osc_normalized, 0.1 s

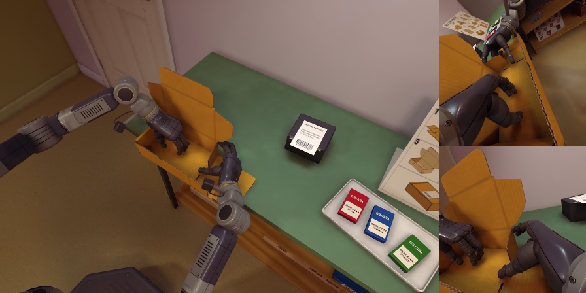R 611 -116 856, 20 86 -47, 95 -5 31, 91, tips 15 -6 125, 24 100 126, 7 100 126, -10 40 66, -21 39 60. L 577 24 837, 3 1 -100, -23 97 0, 44, tips 16 -17 124, 24 -75 125, 6 -76 125, -10 -41 66, -21 -39 60. Base. Camera 224 -458 1598, 47 37 -80, 59 -81 -3

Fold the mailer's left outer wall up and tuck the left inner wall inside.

[-0.031, -0.076, 0.005, -0.101, 0.030, 0.076, -0.93, 0.003, 0.010, 0.005, 0.000, 0.000, 0.000, 0.000, 0.000, 0.000, 0.000, 0.000, 0.000, 0.000, 0.000, 0.000, 0.000, 0.000, 0.000, 0.000, 0.000, 0.000, 0.06, 0.000, 0.000, 0.000, 0.000, -0.008, 0.006, 0.000, 0.000, 0.000, 0.000, 0.000, 0.000, 0.000, 0.000, 0.000, 0.000, 0.000, 0.000]
